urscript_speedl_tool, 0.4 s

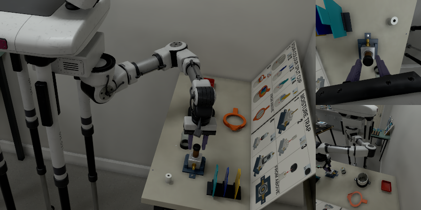R 184 934 1021, -1 100 1, -100 -1 -1, 39. Base. Camera 1037, 3 59 80, 100 -4 0

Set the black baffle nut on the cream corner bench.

speedl(in_tool([0.001, 0.000, -0.001, 0.00, 0.00, 2.08]), a=5)
rq_move(165)
set_base([0.000, 0.000, 0.000])
